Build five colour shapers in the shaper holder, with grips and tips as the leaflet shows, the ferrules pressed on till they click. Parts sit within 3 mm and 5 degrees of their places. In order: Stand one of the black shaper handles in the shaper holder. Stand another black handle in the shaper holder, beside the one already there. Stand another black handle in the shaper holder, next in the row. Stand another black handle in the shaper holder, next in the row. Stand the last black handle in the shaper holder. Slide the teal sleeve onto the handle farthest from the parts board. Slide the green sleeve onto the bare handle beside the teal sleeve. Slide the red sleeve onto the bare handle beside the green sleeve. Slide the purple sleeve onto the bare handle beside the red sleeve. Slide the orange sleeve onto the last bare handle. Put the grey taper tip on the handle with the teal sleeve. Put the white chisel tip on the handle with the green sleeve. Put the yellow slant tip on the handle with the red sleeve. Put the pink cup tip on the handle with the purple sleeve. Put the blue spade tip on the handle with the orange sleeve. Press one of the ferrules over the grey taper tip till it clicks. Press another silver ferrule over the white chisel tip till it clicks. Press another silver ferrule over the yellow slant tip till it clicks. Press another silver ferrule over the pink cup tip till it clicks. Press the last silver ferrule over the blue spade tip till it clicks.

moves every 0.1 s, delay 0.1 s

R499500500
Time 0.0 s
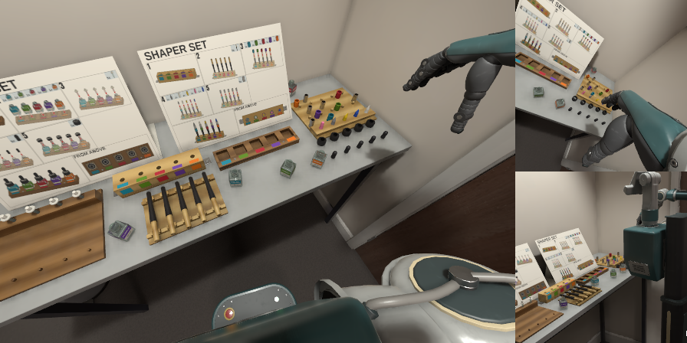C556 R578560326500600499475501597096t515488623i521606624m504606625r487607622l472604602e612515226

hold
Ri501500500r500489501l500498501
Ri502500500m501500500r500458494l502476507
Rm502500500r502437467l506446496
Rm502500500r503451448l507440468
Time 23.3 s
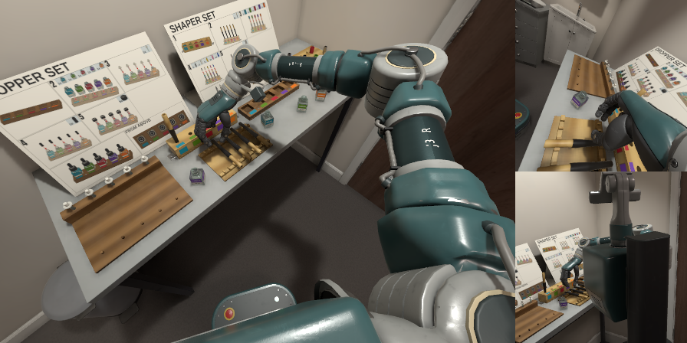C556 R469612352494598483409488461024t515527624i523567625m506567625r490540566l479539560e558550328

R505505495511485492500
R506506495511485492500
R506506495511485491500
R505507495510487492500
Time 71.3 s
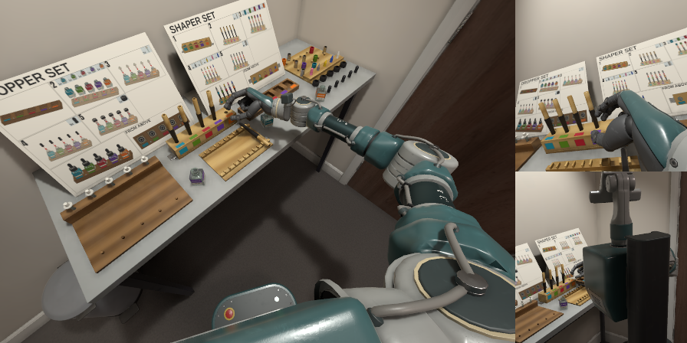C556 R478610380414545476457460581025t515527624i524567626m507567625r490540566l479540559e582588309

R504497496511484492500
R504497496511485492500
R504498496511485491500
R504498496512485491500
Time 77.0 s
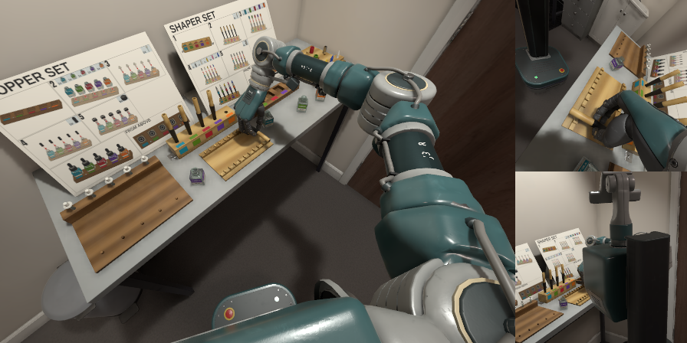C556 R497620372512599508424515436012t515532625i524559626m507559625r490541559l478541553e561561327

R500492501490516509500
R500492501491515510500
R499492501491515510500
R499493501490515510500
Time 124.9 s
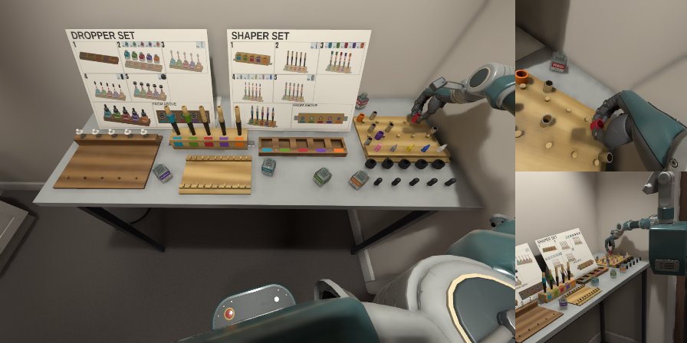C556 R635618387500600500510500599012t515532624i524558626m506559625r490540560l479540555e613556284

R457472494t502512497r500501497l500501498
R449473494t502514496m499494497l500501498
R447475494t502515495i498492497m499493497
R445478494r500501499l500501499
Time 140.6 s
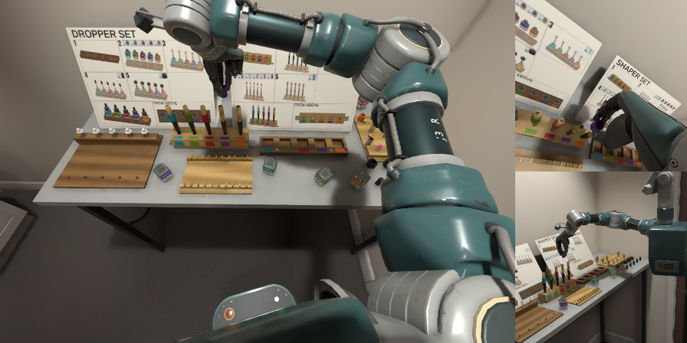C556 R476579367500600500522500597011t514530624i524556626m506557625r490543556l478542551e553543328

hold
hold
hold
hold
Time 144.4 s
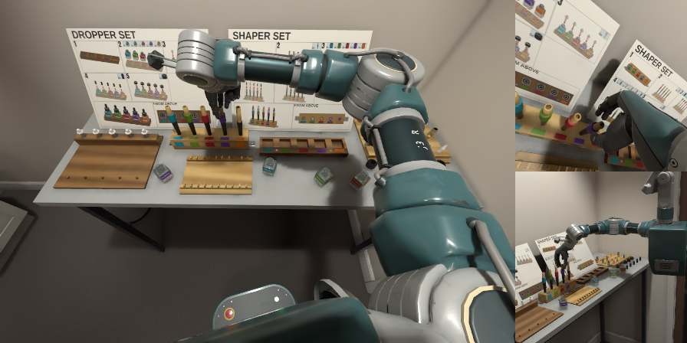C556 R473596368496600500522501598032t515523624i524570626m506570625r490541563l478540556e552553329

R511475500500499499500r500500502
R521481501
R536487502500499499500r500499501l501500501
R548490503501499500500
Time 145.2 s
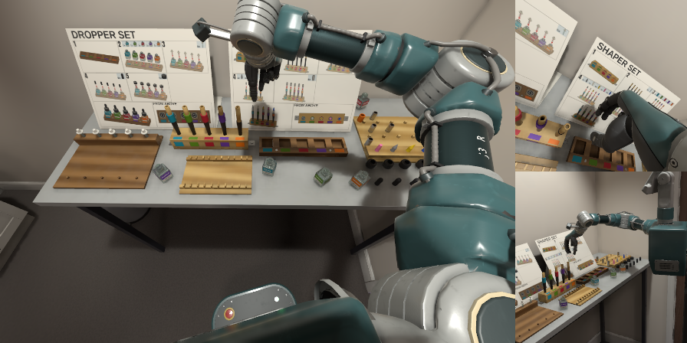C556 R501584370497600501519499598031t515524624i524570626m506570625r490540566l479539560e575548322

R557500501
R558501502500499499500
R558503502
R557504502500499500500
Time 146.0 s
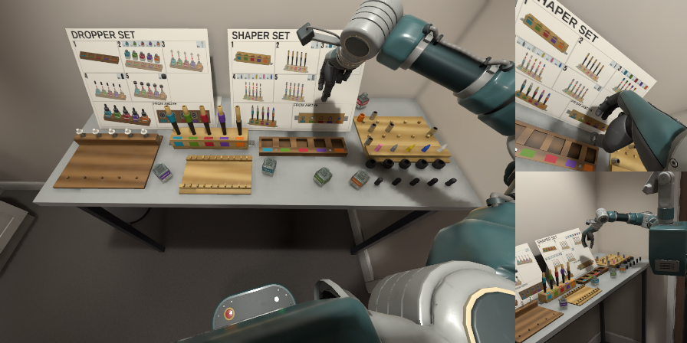C556 R548587373498600501515499599031t515524624i524570626m506570625r490540566l478539560e606551296

R555513507
R554516508500498499500
R552519511
R549523514500498499500
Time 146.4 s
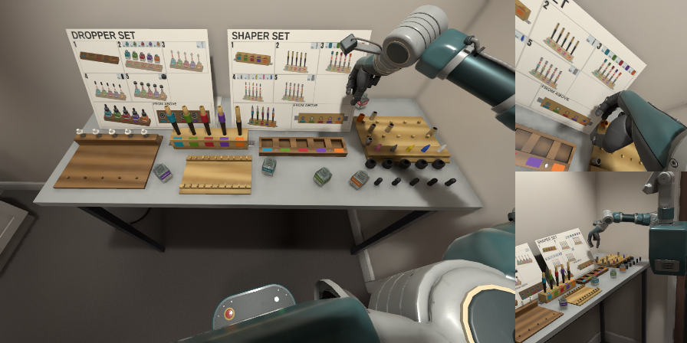C556 R570593377499600500513500599031t515524624i524570626m506570625r490540566l478539560e614552284

R544528518
R538532521501499499500
R529534524501499499500
R521535525
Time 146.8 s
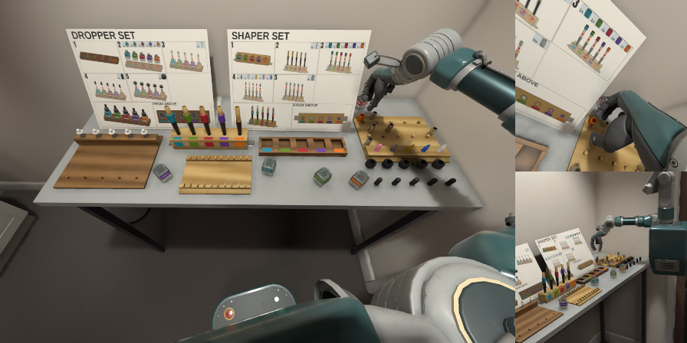C556 R587605385500600500511500599031t515524624i524570626m506570625r490540566l478539560e615554282

R512530521500499500500
R505523516
R500511508
R499503502501500499500
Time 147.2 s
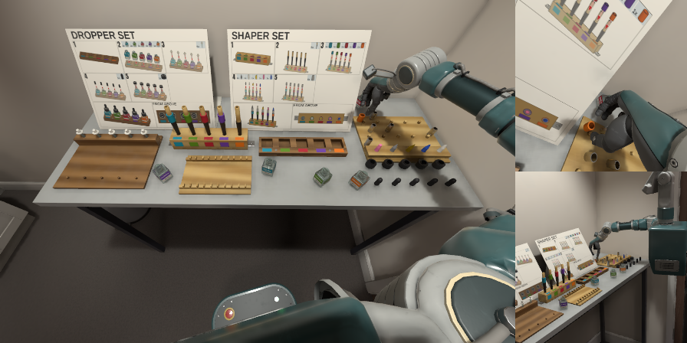C556 R592616393500600499510501600031t515524624i524570626m506570625r490540566l478539560e611557288

hold
hold
hold
R499507499t500505500i500495500m500495500e499498502
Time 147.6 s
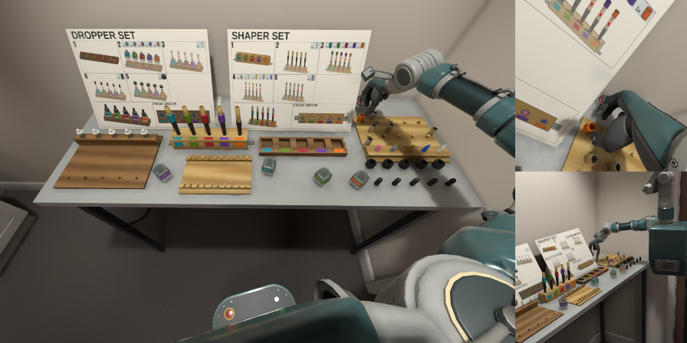C556 R592617393500600500510500600031t515524624i524570626m506570625r490540566l478539560e611557289

R499514498t500505499i500497499m500498499l501500499
R499517499t500502500i500497500m500498500l501500500
R499516499t500502500i500498500m500499500
R499512499t500506499i499496499m500496499r500501499l500501499
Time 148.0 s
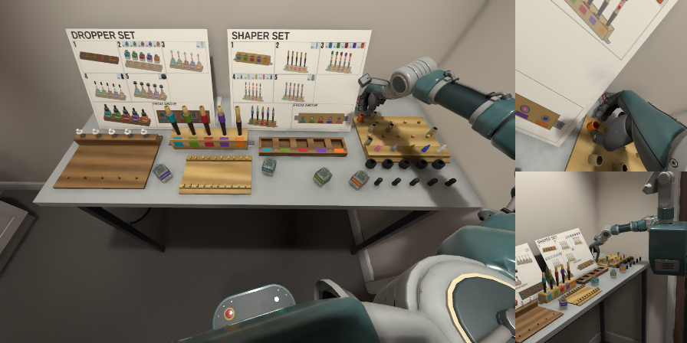C556 R592622393500600500510500600024t515528624i524566625m506567625r490540566l479539559e610557289

R499508498t500501500i500499500m501500500r500500501l500501500
R499504498t500504499i500498499m500498499r500500499l500500499
Rt500498501i500501501m500500501r500500501l500500501
hold
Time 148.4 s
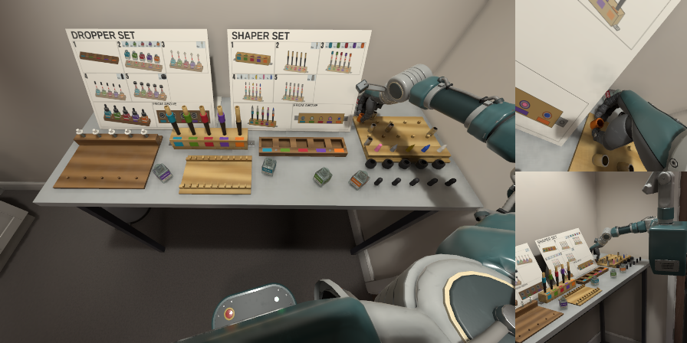C556 R592626393500600500510500600017t515531624i524563625m506565624r490540565l479539559e610558290

Rt500500501i500499501m500499501
Rt500505500i500494500m500495500
Rt500506500i500493500m500495500
Rt500506500i500493500m500494500
Rt500503499i500496499m500499499
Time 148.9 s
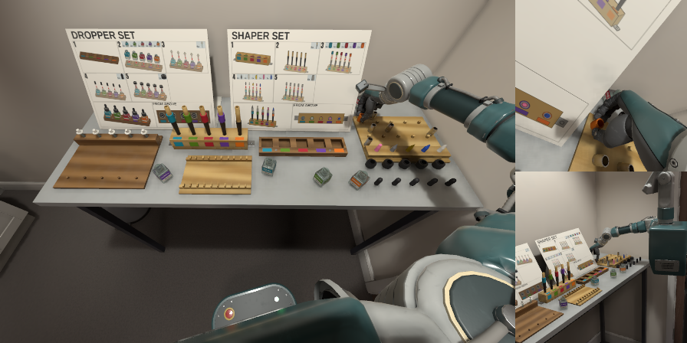C556 R592625393500600500510500600014t515532625i524561626m506561626r490540566l479539560e610558290

Rt501509497i499495498m500497498r500500498l500500499
Rt502515495i498493497m500495497r500500497l500500497
Rt502517494i498492496m500494497r500500497l501500497
R499497499t502515495r500500497
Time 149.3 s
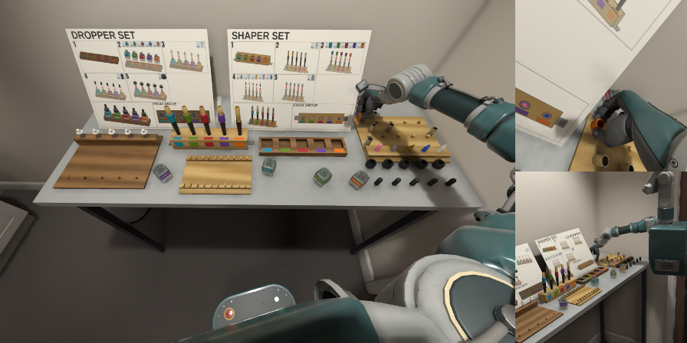C556 R592625393500600500510500600012t515533625i524560626m506560625r490540565l478540559e610558290

R499489498r500500497l501501498
R498478498r500500497l501500498
R497466494501501501500r500500497l500500498
R495458490501502501500
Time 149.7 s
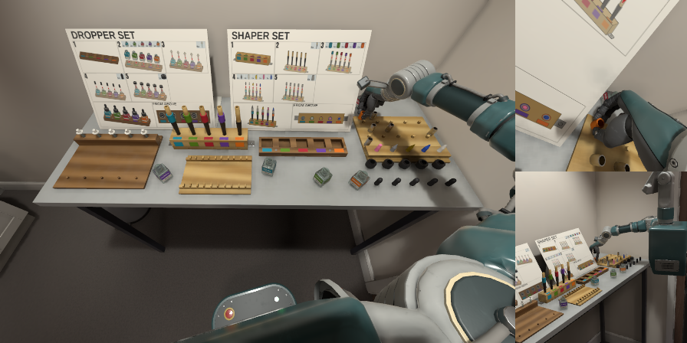C556 R592622393500600500510500600012t515533624i524560625m506560625r490540561l479540555e610558289

R491455485501502501500i499491498r500501497l500500498
R484457481501502501500
R477461479501503501500r500501498l500501498
R470465478501503501500
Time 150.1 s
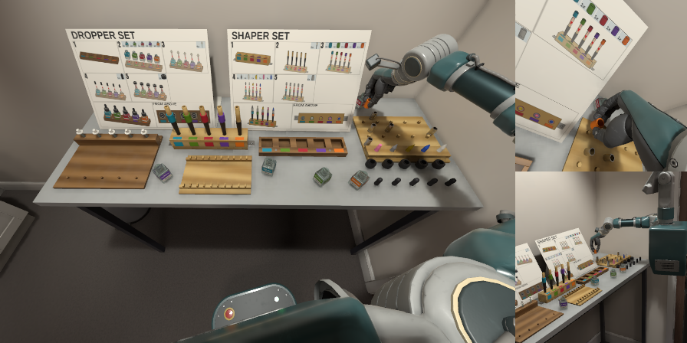C556 R589605388499600502512498599011t515534624i525560626m506560625r490541558l479540553e614554284

R462470479500502501500
R455473479500502501500r499501499l500501499
R449477481
R445480483
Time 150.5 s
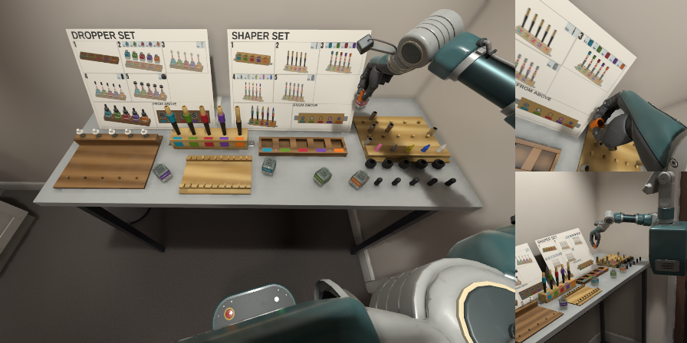C556 R575592380498600503516497599011t515534624i525559626m506560625r490541557l478541552e614553282

R442485485
R442487488
R441489490499499500500t503515496r500501499
R440490491499498499500
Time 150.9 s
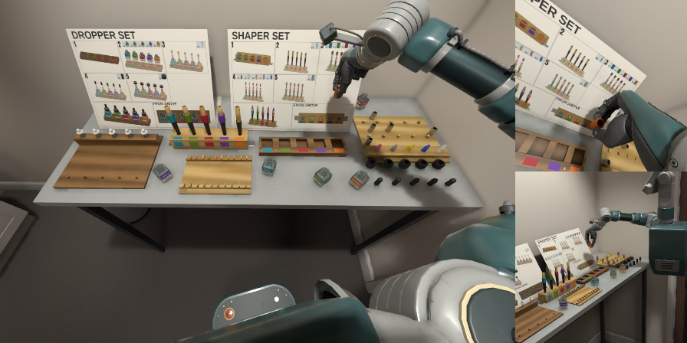C556 R553586374498600503517497599011t515534624i525559626m506560625r490542556l478542551e610552291

R440492492499498499500
R440494493499498499500
R440495494499498500500
R439495495499498500500
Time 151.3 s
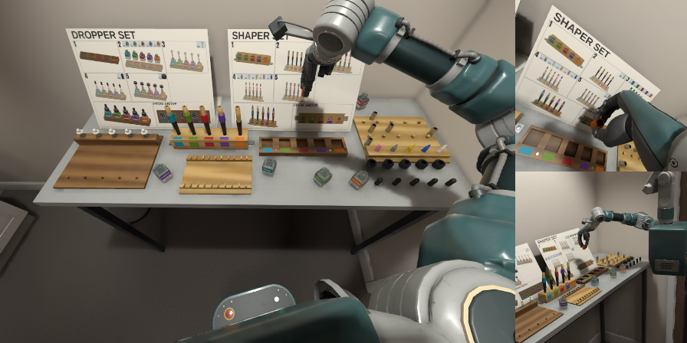C556 R529582371499600502514498599011t515534625i525560626m506560625r490543556l478542551e598552306

R440495495499498500500
R440496495499498499500
R442496494499498499500e457475522
R445496494e459472518
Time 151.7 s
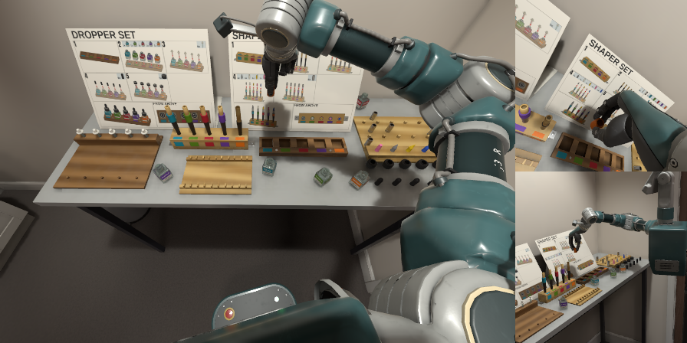C556 R505581370499600501512499599011t515534625i525560626m506560625r490543556l478542551e580552319

R456495494500499500500t503515495i497490496e466483513
R468498495
R484499497
R494499498
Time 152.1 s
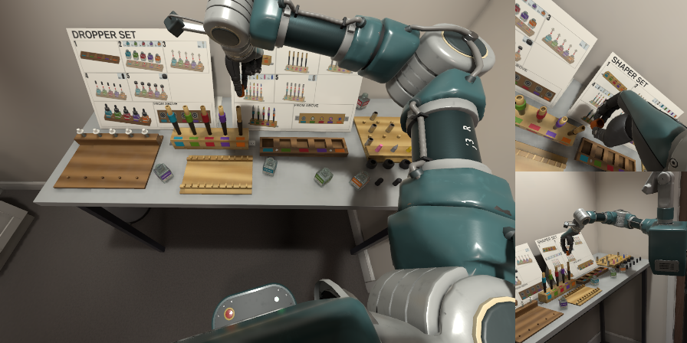C556 R487580368500600500510500600011t515533625i524560626m506560625r490543556l478542551e566544325

hold
hold
R500507498500500502500
R500515498500500503500
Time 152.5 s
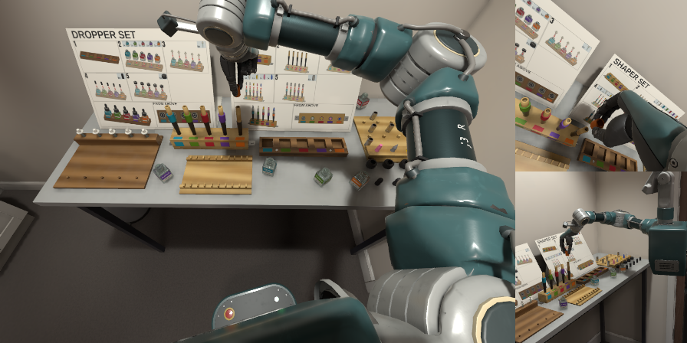C556 R486579367500600500510500600011t516533625i524560626m506560625r490543556l478542551e564544326

R501519498500500503500
R500516498500500502500
R499513498
R499511498
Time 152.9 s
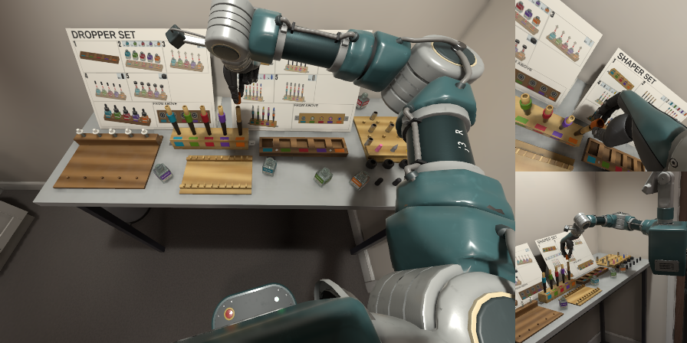C556 R486586367496600500510501600011t516533625i524560626m506560625r490543556l478542551e567548325

R499509499
R500507499
hold
R499501498t502515495i499491497m500495499
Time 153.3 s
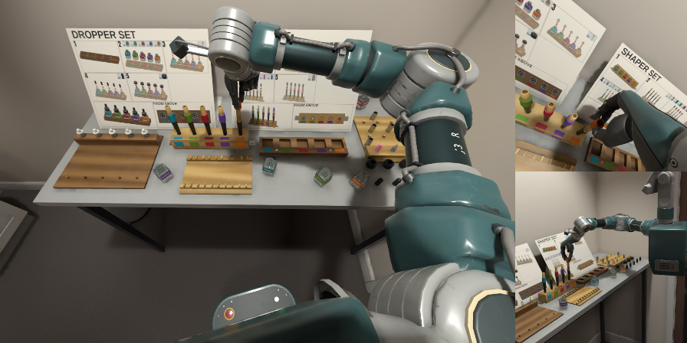C556 R486590367496600500510501600011t516533625i524560626m506560625r490543556l478542551e567550325

hold
hold
hold
R499507499
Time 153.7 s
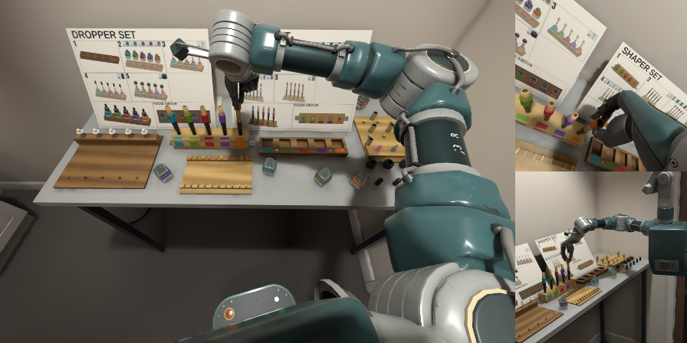C556 R486590367496600500510501600011t515534625i525560626m507561626r490543556l478542551e567550325

R499516499
R500523499
R500524499
R500520499e502508499
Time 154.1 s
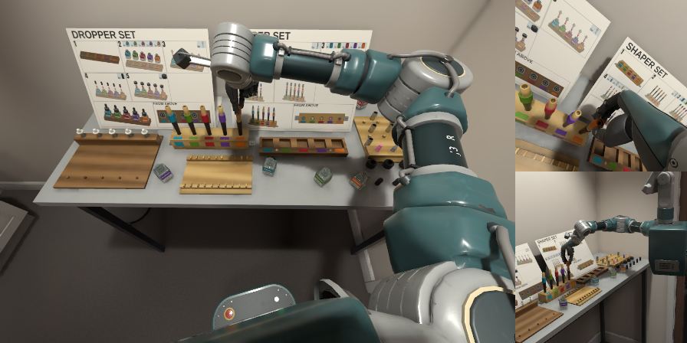C556 R486596367496600500510501600011t515534625i525560626m507561626r490543556l478542551e567553325

R499514499e500503500
R499506499e500500500
Re500501500
hold
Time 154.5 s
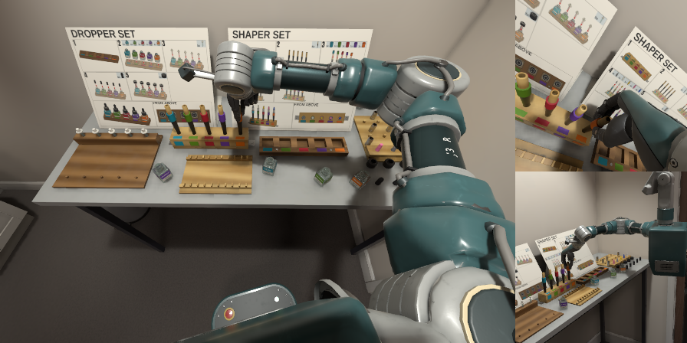C556 R486601367496600500510500600011t515534625i525560626m507561626r490543556l478542551e567554325

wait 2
Rt501508498i499495499m500497499
Rt500501500i500499500m500499500
Rt500499500i500501500m500501500
Rt500499500i500502500m500502500
Rt500498500i500502500m500503500
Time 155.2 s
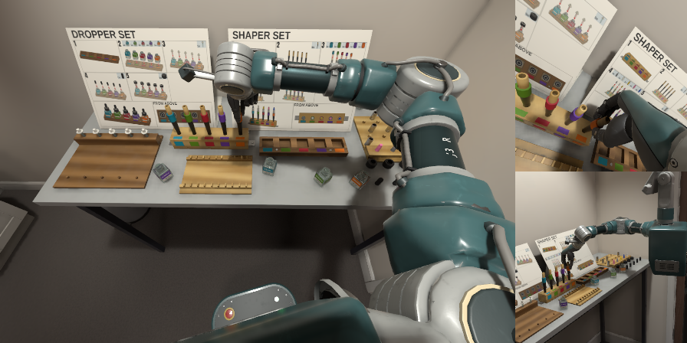C556 R486602367496600500510501600014t515532625i525560626m507561626r490543556l478542551e567555325

Rt500498500i500503500m500503500
Rt500493500i499508500m500508500r500499504l501498502
R499496498i499508499r500499503l501498503
R499485498i499505499m500504499r500498506l501498506
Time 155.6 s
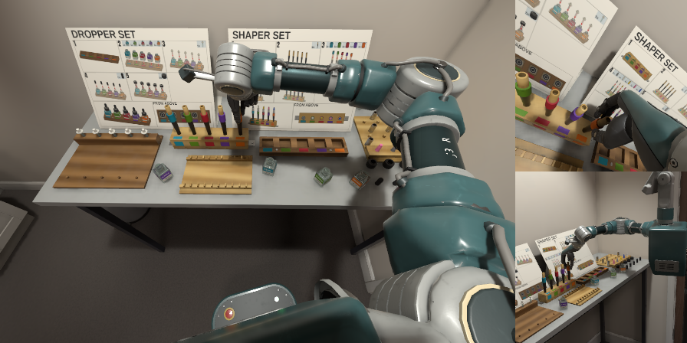C556 R486602367496600500510501600022t515529625i525565626m507566626r490542557l478541552e567555325

R499472499t500502500i500497500m500497500r500499504
R500466499i500496500l500499503
R503468498r500500502l500500502
R512475497r500500502
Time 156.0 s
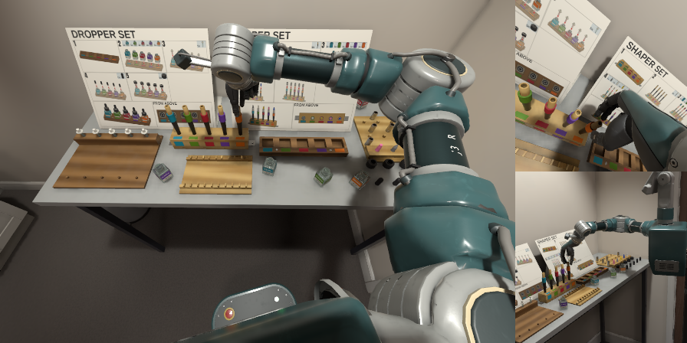C556 R486593367496600500510501600025t515527625i524567626m507567626r490541562l479539557e567551325

R522481497r500500502l500500502
R537487496500500499500r500500502
R548491494e542496479
R556495493
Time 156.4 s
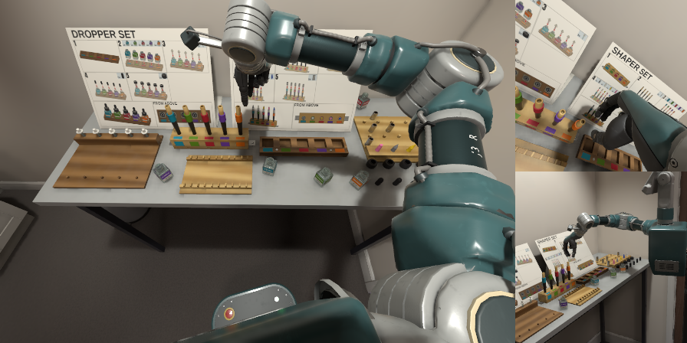C556 R494585366496600500510501600024t515528625i524566625m507566626r490541565l478539559e575548322

R558499492500500499500
R558503492
R557504493
R557506494500500499500
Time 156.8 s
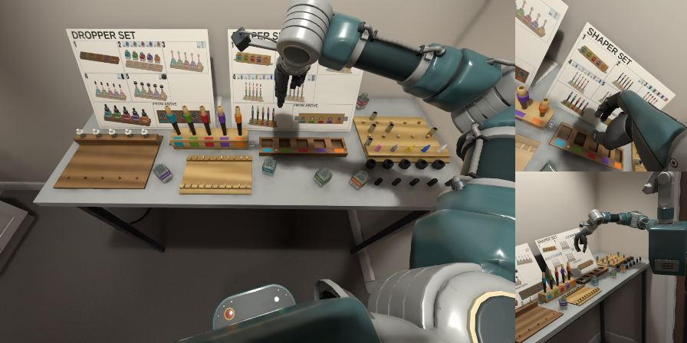C556 R517585364497600500510500600023t515528625i524566625m507566626r490541566l478539560e594550310

R557507493
R557509493
R557510493
R557511493500500499500
